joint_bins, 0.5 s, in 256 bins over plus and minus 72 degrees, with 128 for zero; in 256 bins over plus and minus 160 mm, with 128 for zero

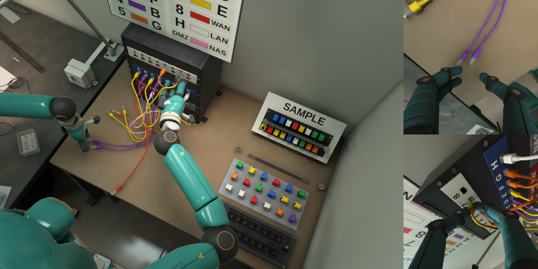R joints 68 49 -57 100 5 -40 -73, 675 -74 300, 91 39 -15, -34 48 -81, 12, tips 0 -7 145, 12 12 143, -12 33 147. L joints 66 53 -64 106 74 -87 112, 427 175 60, -1 1 -100, -67 -74 0, 31, tips 0 25 145, 12 -23 146, -12 -24 147. Torso joints 481. Base. Camera 160 -395 1171, 40 17 -90, 46 -89 3

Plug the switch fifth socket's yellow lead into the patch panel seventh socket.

116 110 135 123 85 115 139 0 128 128 128 128 128 128 128 128 128 128 128 128 128 128 128 128 64 128 128 128 128 128 128 128 128 128 128 128 128 128
